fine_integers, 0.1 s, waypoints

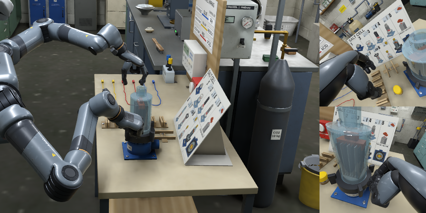R 535 -92 971, 15 44 -89, 95 -32 1, 0, tips 24 43 81, 23 47 124, 6 44 75, -13 40 66. L 603 110 1101, 0 0 -100, -100 10 0, 50, tips 17 -13 124, 27 -80 125, 6 -80 124, -13 -40 67. Camera 24 -1535 1744, 36 84 -39, 93 -37 6
53475,-9248,97071,-22805,-16463,-5640,0,2378,4319,8077,2345,4682,12370,560,4393,7528,-1313,4043,6648,60303,10979,110131,21081,-23290,-97,5037,1686,-1289,12357,2655,-7992,12474,560,-7959,12407,-1309,-4010,6661

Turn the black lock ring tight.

60049,-11764,98133,-20840,-18350,-5131,0,2384,4347,8008,2373,4701,12354,560,4368,7554,-1296,4046,6640,60351,10808,110181,21109,-23272,-130,5087,1693,-1299,12359,2670,-8044,12475,560,-8026,12451,-1332,-4007,6573
